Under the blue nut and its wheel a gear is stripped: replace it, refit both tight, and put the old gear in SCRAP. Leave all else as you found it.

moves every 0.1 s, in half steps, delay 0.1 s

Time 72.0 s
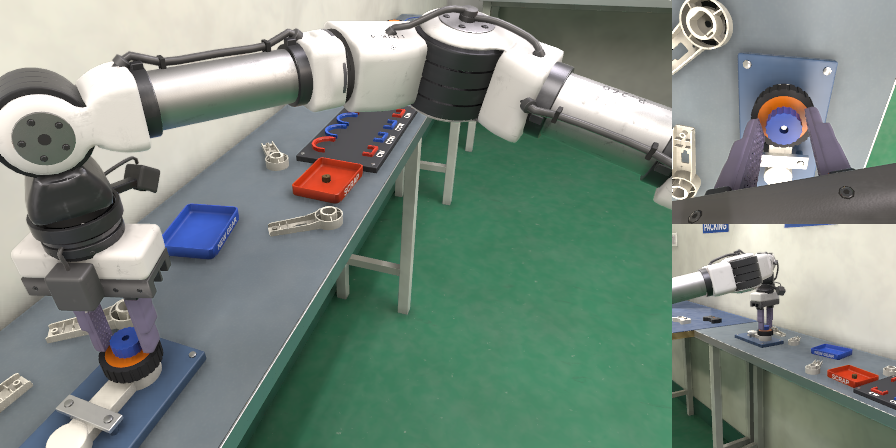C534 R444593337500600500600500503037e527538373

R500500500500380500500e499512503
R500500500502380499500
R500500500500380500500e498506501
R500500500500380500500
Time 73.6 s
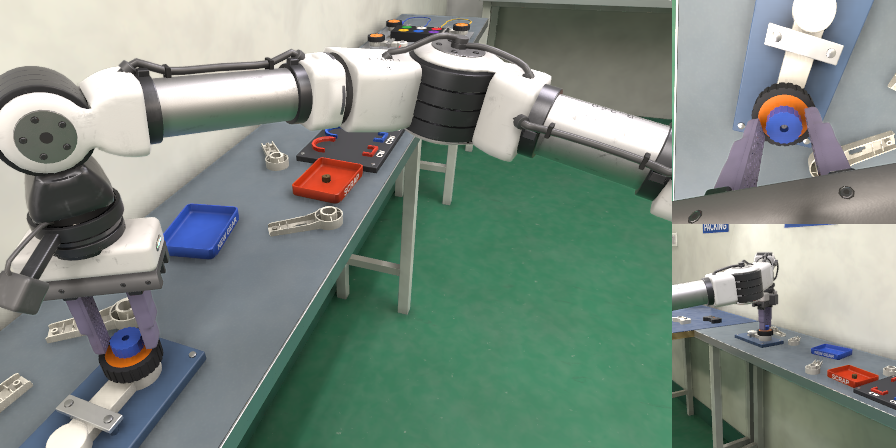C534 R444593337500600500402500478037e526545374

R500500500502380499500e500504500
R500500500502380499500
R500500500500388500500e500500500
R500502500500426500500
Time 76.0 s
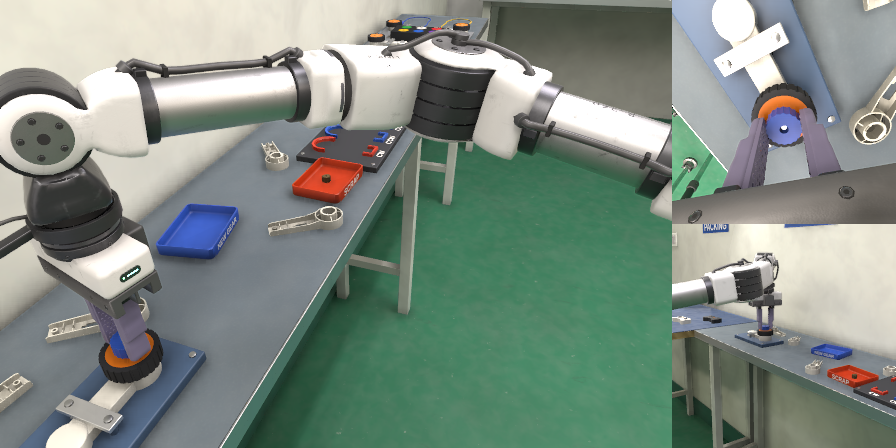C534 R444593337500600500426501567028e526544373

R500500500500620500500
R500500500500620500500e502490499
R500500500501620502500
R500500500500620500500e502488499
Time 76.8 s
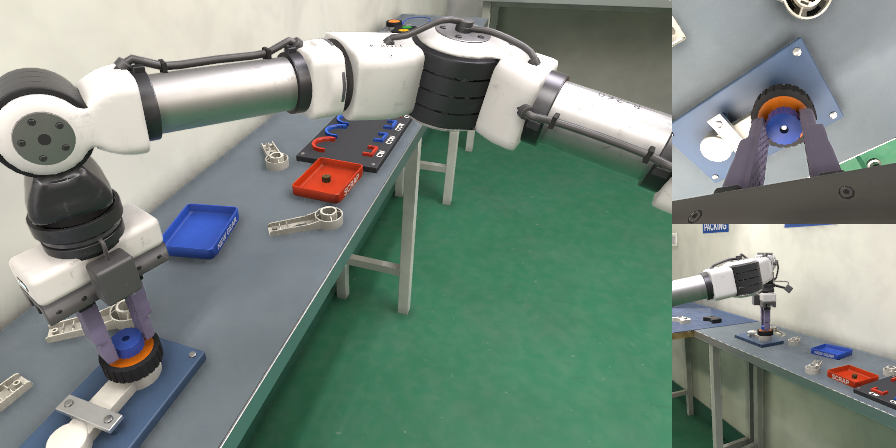C534 R444593337500600500574500568028e526541373

R500500500500620500500
R500500500500620500500e503484497
R500500500500620500500
R500500500500620500500
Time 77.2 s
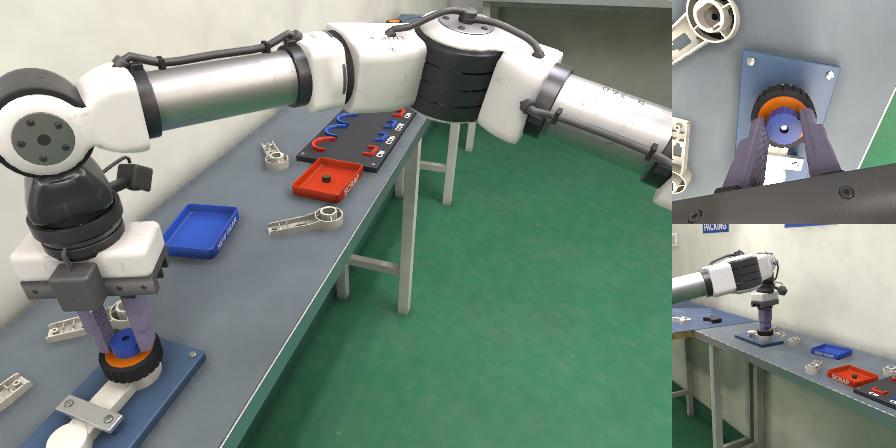C534 R444593337500600500600500491028e527539373

R499500498500612500500e504488499
R500500500501574502500
hold
R500498500500506500500
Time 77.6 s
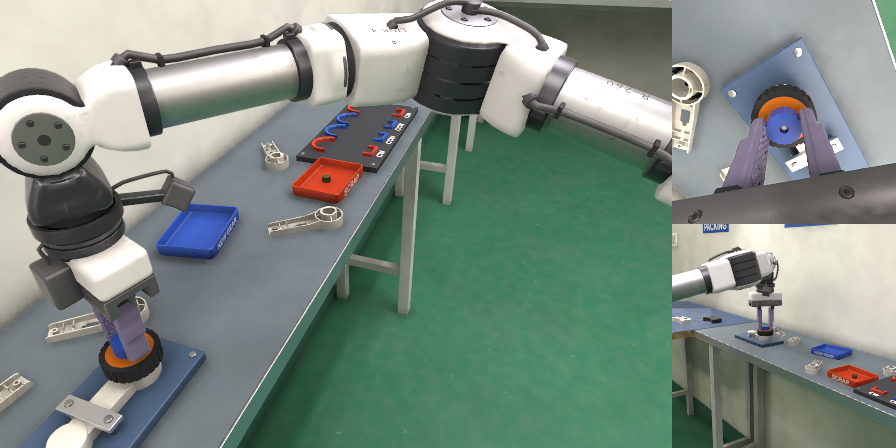C534 R444593337500600500575500434028e527536372

hold
hold
R500498500500500500510
R500498500500500500509
hold
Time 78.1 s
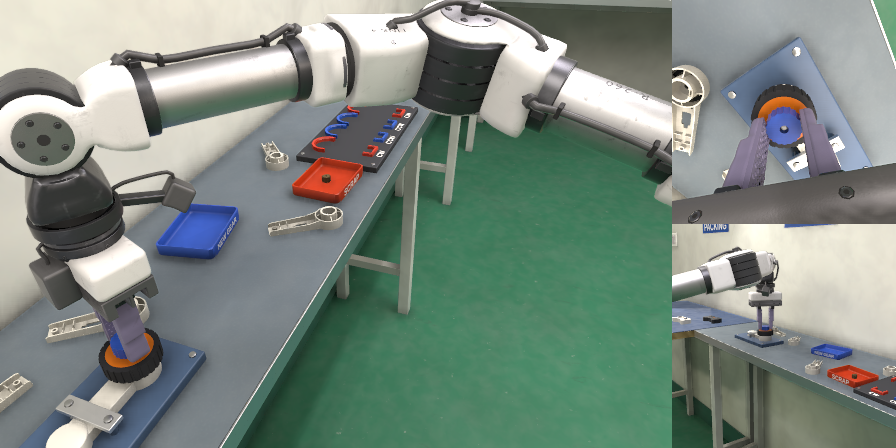C534 R444593337500600500574500433028e527537372

hold
R500500500
hold
R500502500500490500500
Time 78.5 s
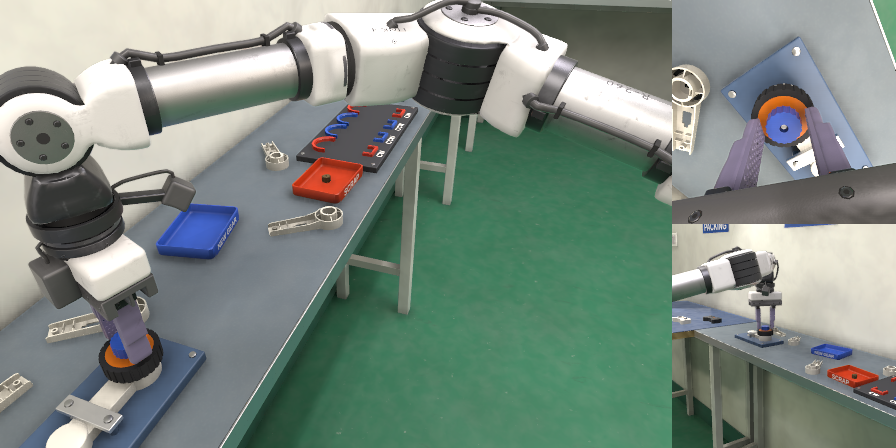C534 R444593337500600500574500433037e527536372

R500502500500474500500
R500500500500446500500
R500500500500414500500e501506502
R500500500500390500500
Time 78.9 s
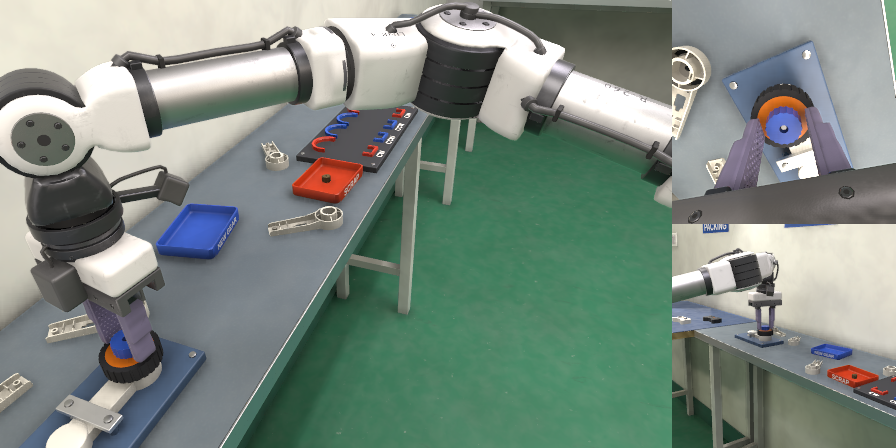C534 R444593337500600500589500454037e527538373

R500500500500382500500e498506501
R500500500500380500500
R500500500500380500500
R500502500500380500500e499512503
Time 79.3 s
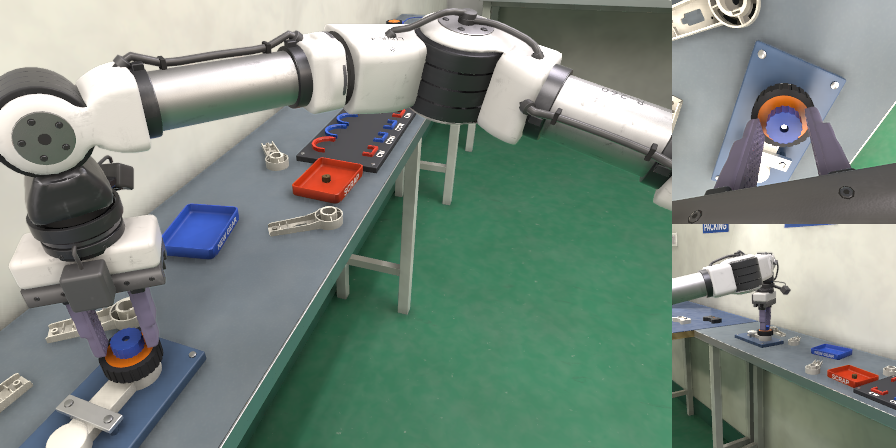C534 R444593337500600500594500533037e527539373

R500500500500380500500
R500500500502380499500e500506500
R500500500502380499500
R500500500500380500500e498508501
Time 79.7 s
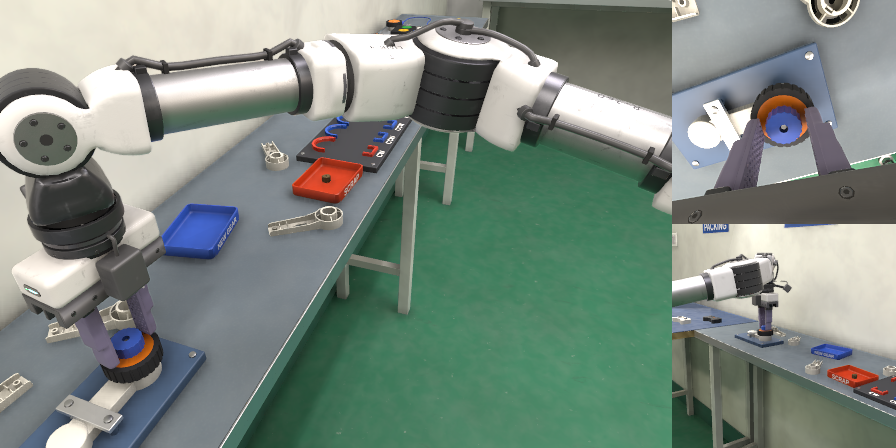C534 R444593337500600500538500592037e526542373

R500500500500380500500
R500500500500380500500e497502499
R500500500502380499500
R500500500502380499500
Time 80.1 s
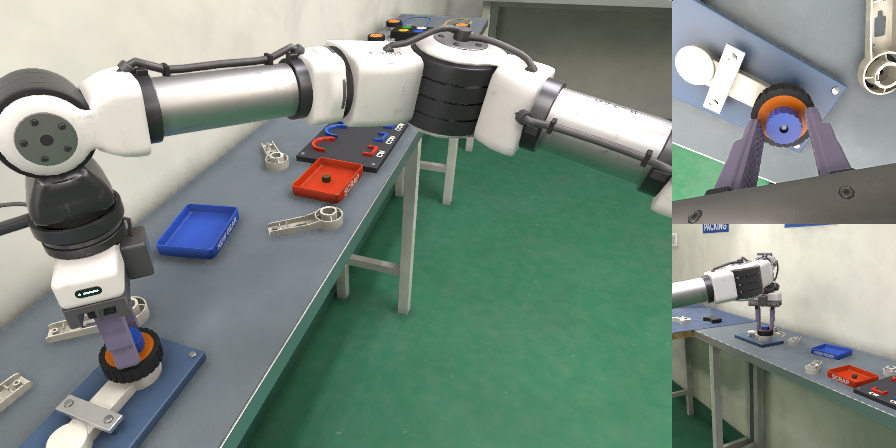C534 R444593337500600500457500590037e526543374

R500500500500380500500e498508501
R499500498500380500500
R500498500500382500500e500500500
R500500500500380500500
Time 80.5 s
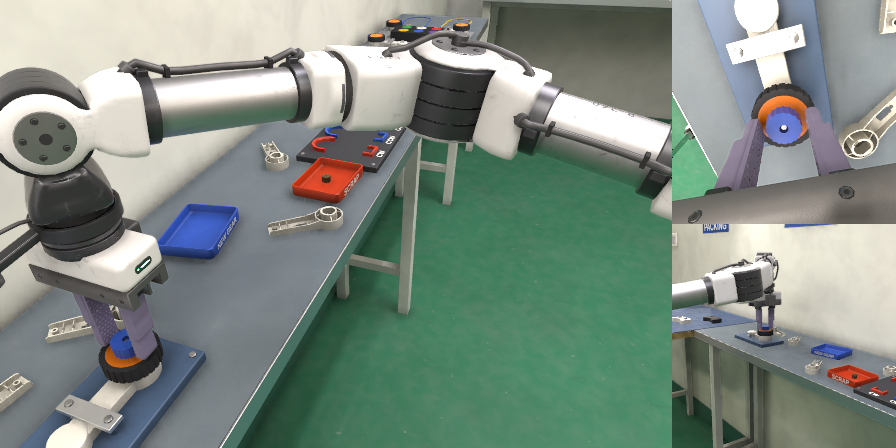C534 R444593337500600500404500529037e526545374

R500500500500380500500
R500500500502380499500e500506500
R500500500502380499500
R500500500500380500500e500500500
